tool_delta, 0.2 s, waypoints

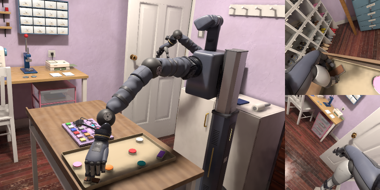R 186 303 1963, 0 100 0, -74 0 68, 96, tips 15 -12 123, 21 106 124, 4 106 125, -13 107 122, -28 104 102. L -141 583 786, 0 100 0, 15 0 99, 18, tips 15 -24 125, 15 -70 126, 6 -44 74, -10 -40 66, -21 -39 60. Camera 616, 2 30 95, 100 -8 0

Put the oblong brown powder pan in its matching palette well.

R501501500500500501500 L500500510500500501502t500501500i500499500m500500500r500500500l500500500
